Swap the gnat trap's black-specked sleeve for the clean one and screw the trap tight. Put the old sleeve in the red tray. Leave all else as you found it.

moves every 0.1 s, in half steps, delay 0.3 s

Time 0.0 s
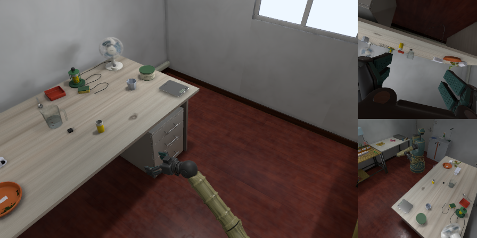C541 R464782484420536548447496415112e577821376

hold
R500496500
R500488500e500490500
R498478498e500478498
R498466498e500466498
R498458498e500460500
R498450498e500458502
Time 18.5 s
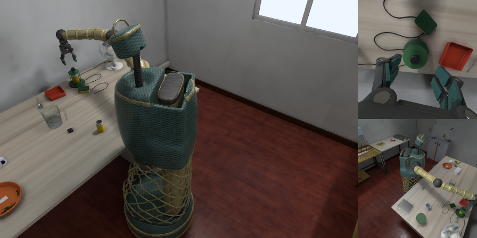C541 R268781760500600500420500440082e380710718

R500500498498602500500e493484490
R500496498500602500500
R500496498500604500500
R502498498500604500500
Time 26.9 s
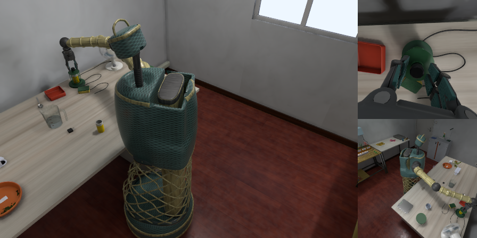C541 R270798761500600500588500548048e383725723

R500498498500602500500
R502498498500600500500
R500498498500600500500
R500498498500602500500
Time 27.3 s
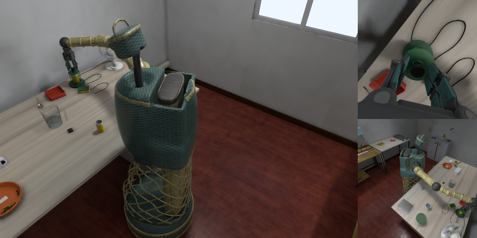C541 R270798761500600500596500472048e383723722

R500498498500602500500
R500496498500600500500
R500498498500600500500
R500498498500602500500
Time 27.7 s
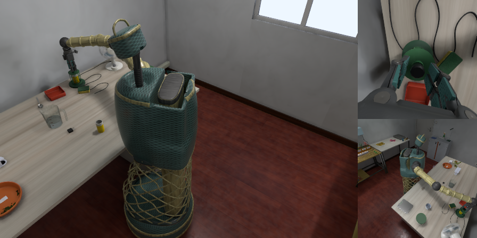C541 R270798761500600500549500413048e383722722

R500498498500602500500
R500498498500602500500
R500498498500602500500
R500498500500600500500
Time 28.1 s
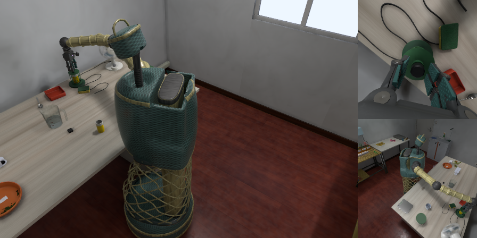C541 R270798761500600500465500406048e382720721

R500498498500600500500
R502498498500602500500
R500498498500602500500
R500498498500602500500
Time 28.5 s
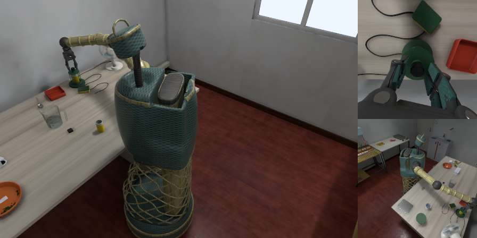C541 R270798761500600500414500449048e381718720

R500498498500602500500
R500498498500600500500
R500496498500600500500
R500498498500602500500
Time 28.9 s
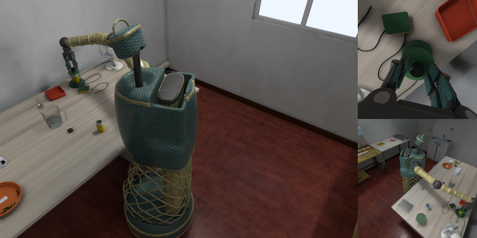C541 R270798761500600500403500524048e381716720

R500498498500602500500
R502498498500600500500
R502498498500590500500
R500498498500572500500
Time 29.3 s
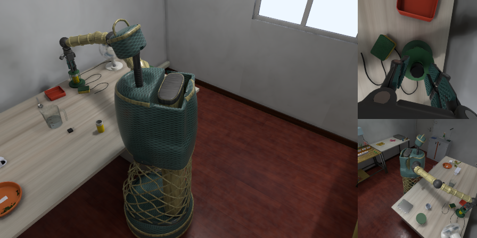C541 R270798761500600500448500585048e380714719

R498498498500546500500
hold
R502498498500504500500
R502498498
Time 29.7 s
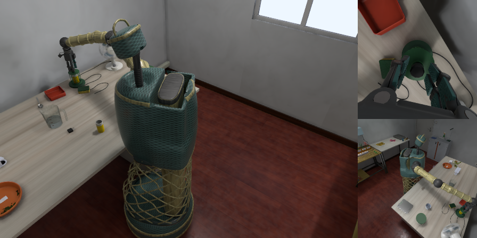C541 R270798761500600500506500600048e379712718

hold
R500498498500498500460
R500498498500498500460
R500498498500500500460
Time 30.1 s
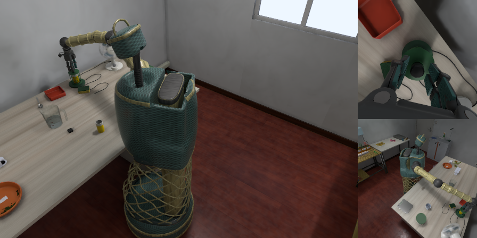C541 R270798761500600500511500599048e379712717

R500498498500500500465
hold
hold
R500498498500478500500
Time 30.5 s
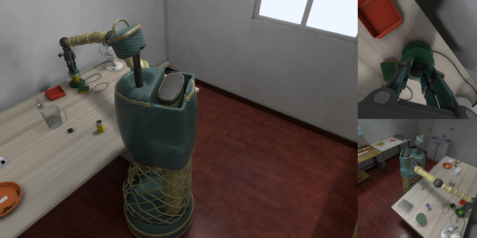C541 R270798761500600500510500599029e379712717

R500498498500436500500
R500498498500408500500
R500498498502400500500
R500498498502398500500
R500498498502398500500
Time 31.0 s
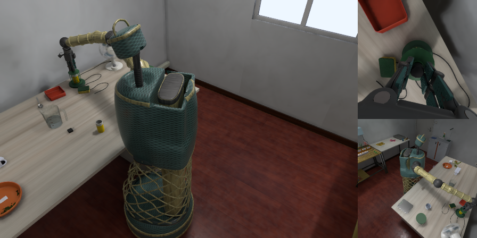C541 R270798761500600500488500599029e379712718

R500498498502398500500
R500498498502398500500
R500498498502398500500
R500498498502400500500
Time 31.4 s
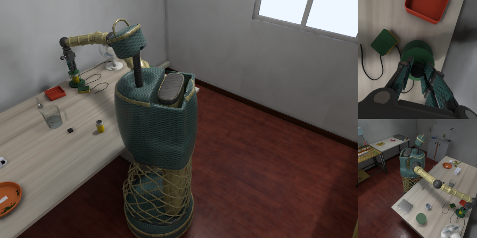C541 R270798761500600500422500563029e380715719

R500498498502400500500
R498498498502398502500
R498498498502398502500
R500498498502398502500
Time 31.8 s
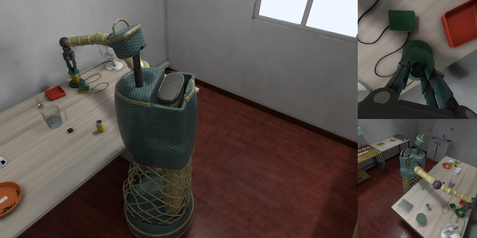C541 R270798761500600500400500490029e381717720

R500498498500398502500
R498498498500398502500
R498498498500400502500
R498498498500400502500
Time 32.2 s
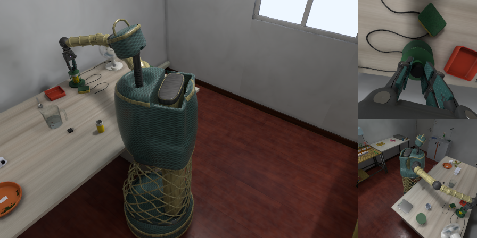C541 R270797761501600500436500423029e382719721

R498498498500398502500
R498498498500398502500
R498498498500398502500
R498498498500398502500
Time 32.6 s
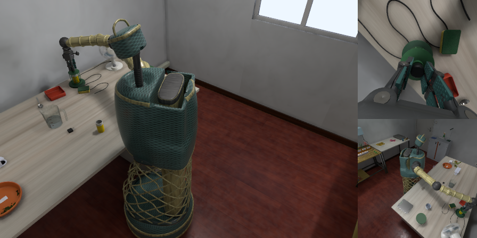C541 R270797761501600500507500400029e382721721

R498498498500398502500
R498498498500398502500
R498498498500398500500
R500498498500400500500
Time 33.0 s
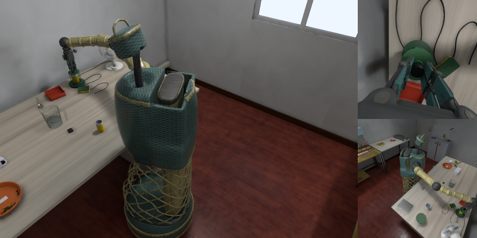C541 R270797761501600500575500434029e383723722

R500498498500400500500
R500496498500398500500
R500496498500398500500
R500496498500402500500
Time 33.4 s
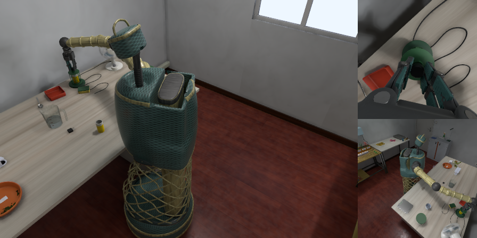C541 R270797761500600500600500506029e383724723

R500494498500420500500
R500494498500444500500
R500494498500472500500
R500494498500492500500
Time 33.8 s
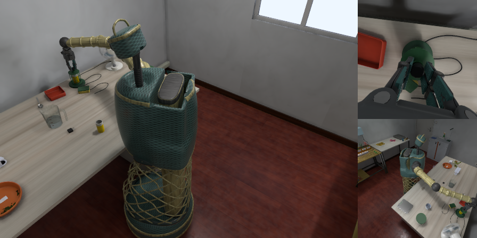C541 R270797761500600500568500573029e384725723

hold
R500494498500500500500
R500494498500500500520
hold
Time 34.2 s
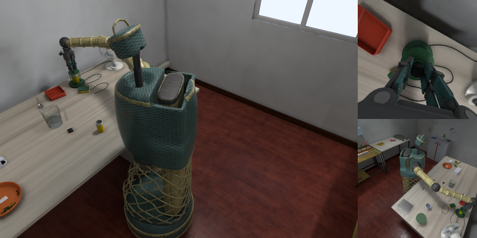C541 R270797761500600500547500588029e384726723

hold
hold
R500500498500510500500
R500500498500546500500
R500500498500582500500
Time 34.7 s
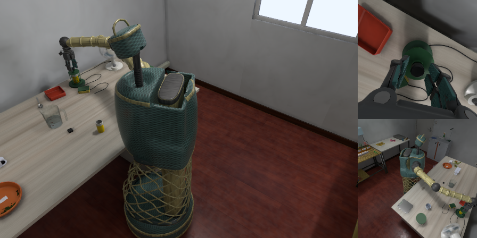C541 R270797761500600500547500588049e384725723

R500500498500596500500
R502500498500598500500
R502500500500600500500
R500498500500600500500
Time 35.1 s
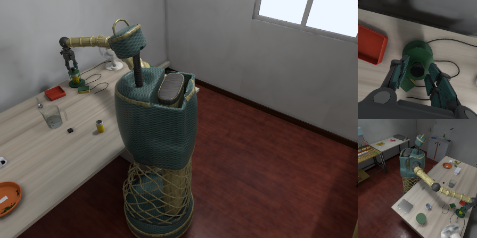C541 R270797761500600500573500568049e383725723

R500498498500600500500
R500498498500600500500
R502498498500598500500
R502498498500598500500
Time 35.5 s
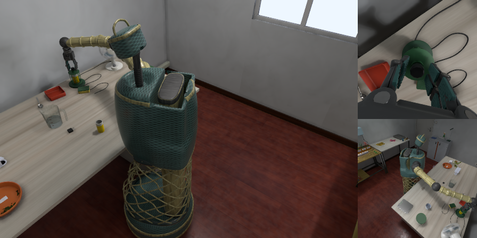C541 R270797761500600500600500499049e383724722

R500498498500600502500
R500498498500600502500
R502498498500600500500
R500496498500600500500
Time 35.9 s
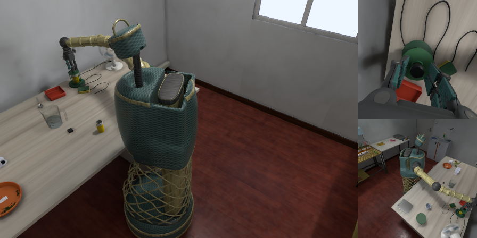C541 R270797761500600500572500431049e383723722

R498498498500598500500
R500498498500598500500
R500498498500600500500
R500498498500600500500
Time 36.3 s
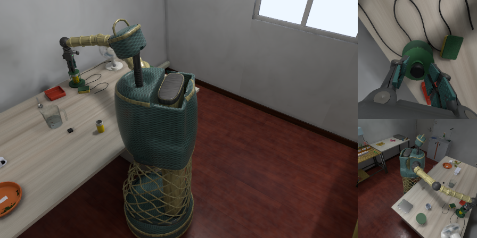C541 R270797761500600500504500400049e383721722

R500496498500600500500
R502498500500598500500
R502498498500600500500
R500498498500602500500
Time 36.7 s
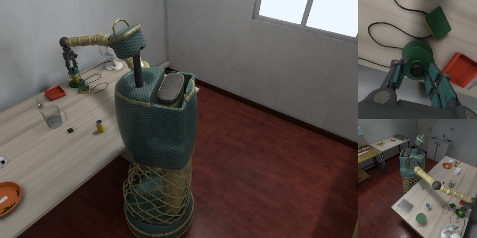C541 R270797761500600500434500425049e382719721

R498498498500602500500
R500498498500604500500
R500496498500604500500
R500496498500604500500
